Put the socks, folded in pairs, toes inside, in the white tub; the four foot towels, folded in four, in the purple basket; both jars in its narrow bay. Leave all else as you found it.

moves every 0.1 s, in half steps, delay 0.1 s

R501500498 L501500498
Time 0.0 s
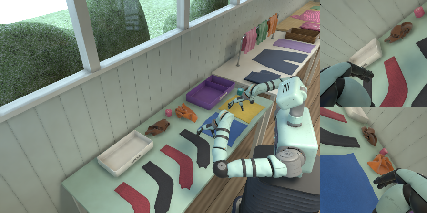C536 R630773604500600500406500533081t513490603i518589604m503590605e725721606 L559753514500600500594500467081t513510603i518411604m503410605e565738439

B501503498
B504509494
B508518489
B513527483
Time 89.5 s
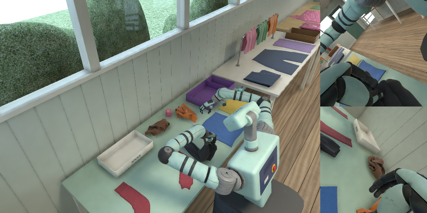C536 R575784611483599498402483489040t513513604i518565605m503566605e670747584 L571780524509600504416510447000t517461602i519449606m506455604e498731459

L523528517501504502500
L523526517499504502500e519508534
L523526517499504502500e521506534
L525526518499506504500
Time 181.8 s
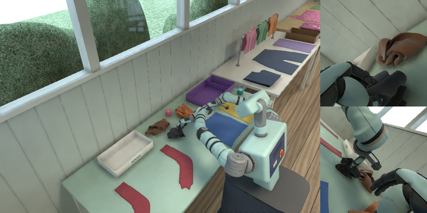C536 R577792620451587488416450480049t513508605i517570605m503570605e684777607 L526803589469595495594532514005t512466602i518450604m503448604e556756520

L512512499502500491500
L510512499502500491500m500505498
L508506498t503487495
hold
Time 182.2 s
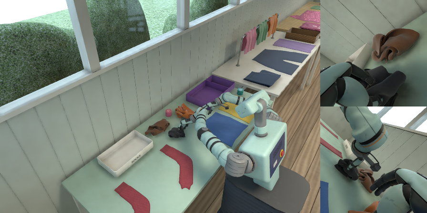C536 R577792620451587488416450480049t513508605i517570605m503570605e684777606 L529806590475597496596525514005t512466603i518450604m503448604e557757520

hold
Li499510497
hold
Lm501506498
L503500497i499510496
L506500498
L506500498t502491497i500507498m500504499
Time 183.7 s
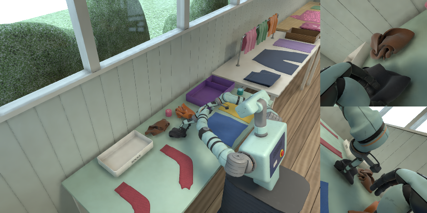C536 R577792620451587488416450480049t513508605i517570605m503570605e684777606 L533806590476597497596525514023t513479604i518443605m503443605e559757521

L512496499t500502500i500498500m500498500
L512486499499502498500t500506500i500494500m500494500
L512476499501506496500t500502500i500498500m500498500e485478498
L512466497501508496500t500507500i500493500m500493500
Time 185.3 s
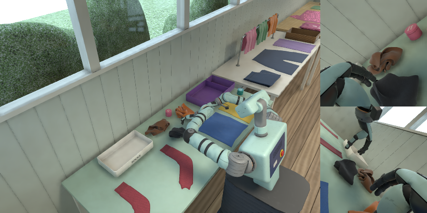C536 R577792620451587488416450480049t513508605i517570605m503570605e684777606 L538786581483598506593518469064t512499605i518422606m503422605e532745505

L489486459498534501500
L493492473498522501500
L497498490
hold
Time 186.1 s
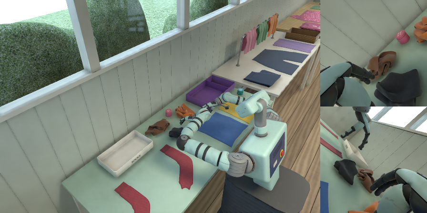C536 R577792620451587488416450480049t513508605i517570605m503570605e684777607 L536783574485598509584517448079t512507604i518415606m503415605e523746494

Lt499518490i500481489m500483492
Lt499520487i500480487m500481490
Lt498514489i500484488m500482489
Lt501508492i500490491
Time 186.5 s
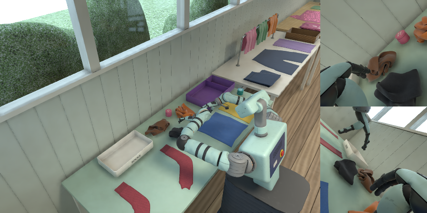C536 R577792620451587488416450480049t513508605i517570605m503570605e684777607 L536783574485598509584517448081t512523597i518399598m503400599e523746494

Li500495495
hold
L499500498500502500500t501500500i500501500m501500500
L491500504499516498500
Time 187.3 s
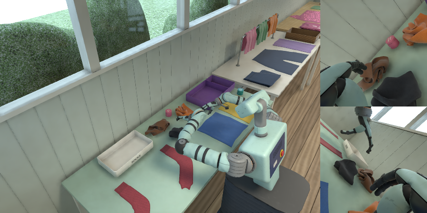C536 R577792620451587488416450480049t513508605i517570605m503570605e684777606 L533784576489599509573514434081t513530590i518391591m503390592e521749490

L479512514497532497500t500495504i500503502m500503502
L478516512497530497500t499500500i500501501m500501500
L480518511497530497500t500497502i500504503m500502501
L483520513497528497500t500501499i500501500m500501501
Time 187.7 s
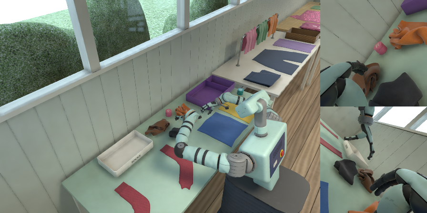C536 R577792620451587488416450480049t513508605i517570605m503570605e684777607 L527787580495600507553509415081t513527593i518394593m504393593e519753486

L485520512495526497500t500499501i500502501
L485528512495524497500t500495503i500504502m500502501
L485536512495524497500t500499501i500499500m500500501
L487542512493522498500t500499501i500500501m500501501
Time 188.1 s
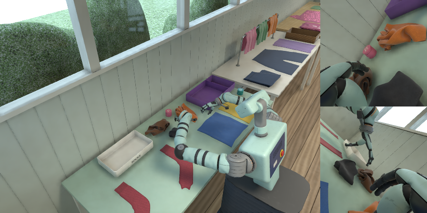C536 R577792620451587488416450480049t513508605i517570605m503570605e684777607 L524792583499600504537504407081t513525594i518396594m504394594e519757486

L488546509496520499500t500502499i500499500m500501501
L493530506498512501500t500499501i500502501
L498508501t500492504i500507503m500504501
Lt500501500i500499500m500501501
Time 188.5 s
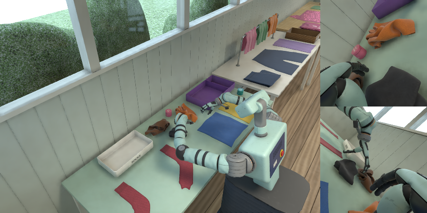C536 R577792620451587488416450480049t513508605i517570605m503570605e684777607 L521801585500600500523500403081t513524595i518397595m504395595e522761489

Li500498499
L499502498
L501518498
L502536499
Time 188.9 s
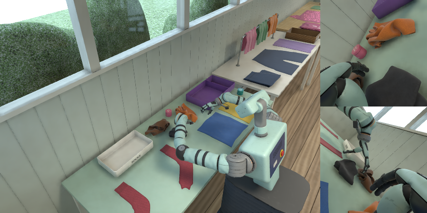C536 R577792620451587488416450480049t513508605i517570605m503570605e684777607 L521801585500600500523500403081t513524595i518397595m504396596e522761489

L502540499
L502534499
L501530498
L501528498
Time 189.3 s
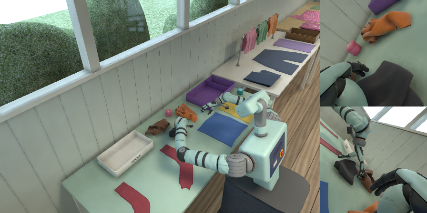C536 R577792620451587488416450480049t513508605i517570605m503570605e684777607 L522809585500600500523500403081t513525595i518397595m504396596e523765489

L501524498
L501520498
hold
L499502498
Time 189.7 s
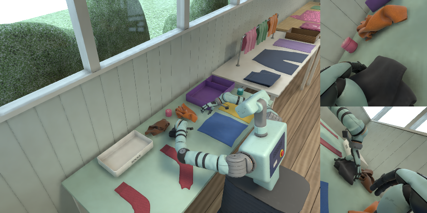C536 R577792620451587488416450480049t513508605i517570605m503570605e684777607 L522814585500600500523500403081t513525595i518397595m504396596e524768489

hold
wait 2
L501498498t500497502i500502502m500503502
L501496498t500497501i500501500m500501500
L502494499t500492504i500504502m500503501
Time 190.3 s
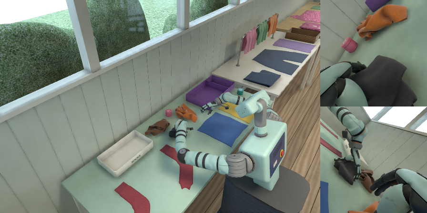C536 R577792620451587488416450480049t513508605i517570605m503570605e684777606 L522814585500600500523500403081t513525595i518397595m504397597e524768489

L502494499t500487505i500508503m500504501
L499496498t500488506i500508504m500504502
Lt500491503
L501498498t500494502i500504502m500503501
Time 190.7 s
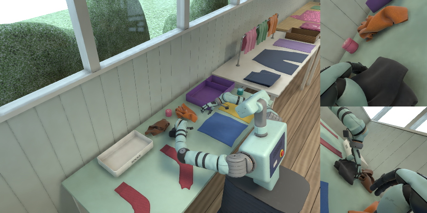C536 R577792620451587488416450480049t513508605i517570605m503570605e684777606 L522813585500600500523500403081t513512601i518405599m504401598e524768489

L501496498t500495501i500503501m500503501
Lt500496502i500503502m500503502
Lt500496501i500503502m500503502
Lt500496501i500504502m500503502
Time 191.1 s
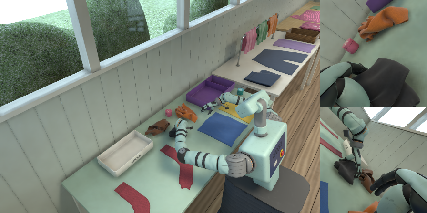C536 R577792620451587488416450480049t513508605i517570605m503570605e684777606 L522813585500600500523500403081t513506603i518408601m504404600e523768489

Lt500494501i500505503m500505503
Lt500495501i500505502
Lt500495501i500505502m500504502
Lt500492502i500508503m500507503
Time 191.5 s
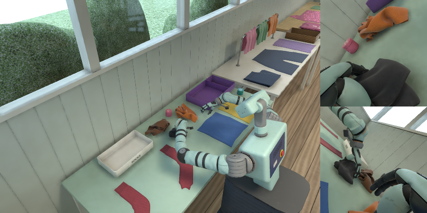C536 R577792620451587488416450480049t513508605i517570605m503570605e684777606 L522813585500600500523500403076t513500605i518414604m504409603e523768489

Lt501486501i500514503m500513502
Lt501486500i500514502m500513501
hold
Lt500493499i500508500m500507500
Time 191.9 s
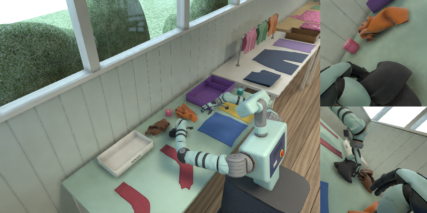C536 R577792620451587488416450480049t513508605i517570605m503570605e684777606 L522813585500600500523500403054t513489606i518424607m504421605e523768489

Lt500489497i500513498m500512499
Lt500489497i500512498
Lt500488497i500513498m500512499
Lt500495499i500507499m500508500
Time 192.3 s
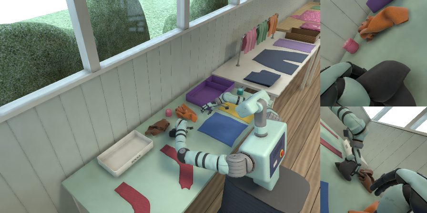C536 R577792620451587488416450480049t513508605i517570605m503570605e684777606 L522813585500600500523500403028t513476603i518438605m504434604e523768489

Lt499504501i500501500m500504501
Lt499508502i500497501
Lm500501501
hold
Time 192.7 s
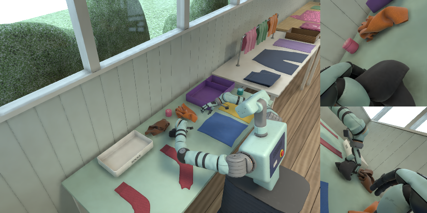C536 R577792620451587488416450480049t513508605i517570605m503570605e684777606 L522813585500600500523500403027t513479604i518440605m504439605e523768489

Lt500501500i500501500
R501498496 L501496498t500499500m500501500
R502490491500502494500 L499474496
R501480487503506489500 L497452495
R502476483503508487500 L498446492
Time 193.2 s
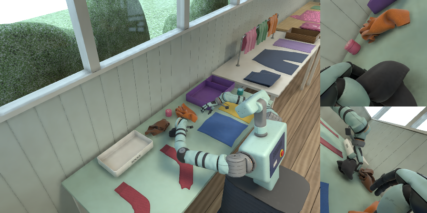C536 R577790620454588489414453481049t513508605i517570605m503570605e684775607 L521809585500600500523500403027t512480604i518440605m504440606e523766489

R503478481503506487500 L496446491m500501500
R501480481503506489500 L492448492502498499500
R501482481501506489500 L487448491502496499500
R501482479501506487500 L484450488504494501500
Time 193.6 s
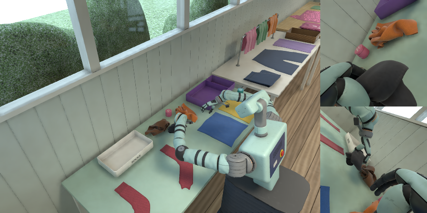C536 R578786616462592494409462485049t513508605i517570605m503570605e685766609 L520797584500600501525501403027t512480604i518441605m504441606e521760487

R502484477503506487500 L480452487507490502500
R501486473501504489500 L475452484509486502500
R500486475501504489500 L475456484509486502500e486476479
R500492485 L485474489507492502500
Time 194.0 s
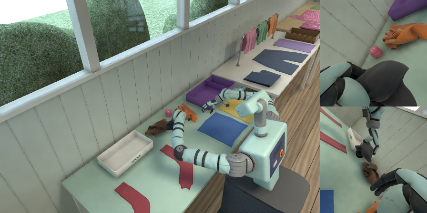C536 R578782611471596496405470488049t513508605i517570605m503570605e685759611 L515786581498600507533507406027t512480604i518441605m504441606e518756484

hold
R501500498500500500500
hold
hold
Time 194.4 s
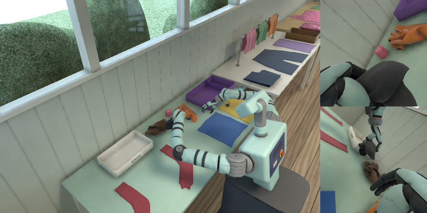C536 R578782610473596497405472489049t513508605i517570605m503570605e684758611 L513784581497600509535509407027t512480604i518441605m504441606e517754482

hold
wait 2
B501502500
B501504500
B502505500
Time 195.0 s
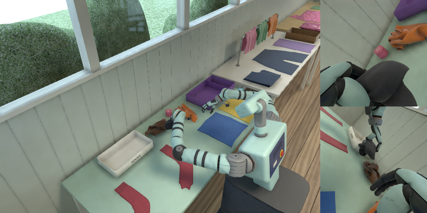C536 R578782610472596497405472489049t513508605i517570605m503570605e684758611 L513784580497600508535509407027t512480604i518441605m504441606e516754481

B502506500
B502507499
B503508499
B503508500
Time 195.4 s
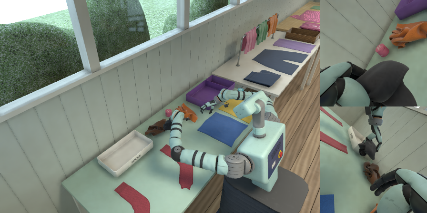C536 R575782608472596497405472489049t513508605i517570605m503570605e681758610 L511784579497600509534509407027t512480604i518441605m504441606e514754480

B503509500
B503510500
B503509500
B503509500
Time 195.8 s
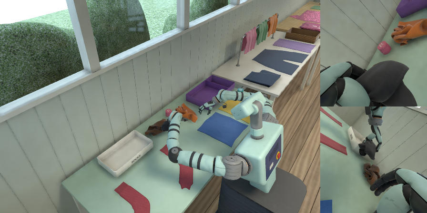C536 R571782606472596497405472489049t513508605i517570605m503570605e678758608 L507784577497600509534509407027t512480604i518441605m504441606e510754478

B503509500
B503509499
B503508499
B503507500
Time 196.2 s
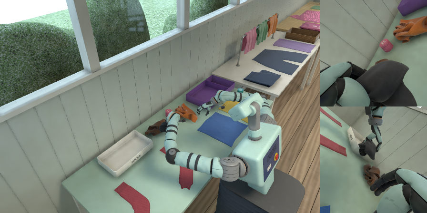C536 R568782604472596497405472489049t513508605i517570605m503570605e674758606 L503784575497600509534509406027t512480604i518441605m504441606e507754476

B502506500
B501504500
B501503500
hold
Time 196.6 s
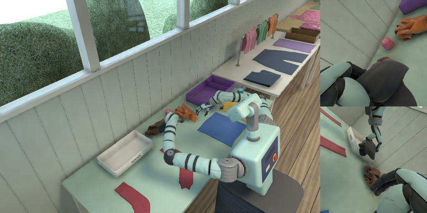C536 R566782603473596497404472489049t513508605i517570605m503570605e672758604 L501784574497600509534509406027t512480604i518441605m504441606e504754475

hold
B500501500
B501503500
B502504500
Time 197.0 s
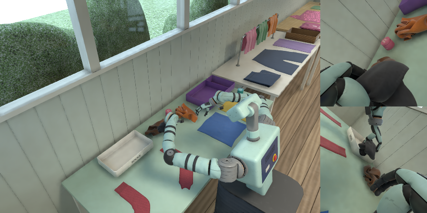C536 R566782603472596497405472489049t513508605i517570605m503570605e671758604 L501784573497600508534509406027t512480604i518441605m504441606e504754475

B502505500
B502506500
B502507499
R501498498 B503508499
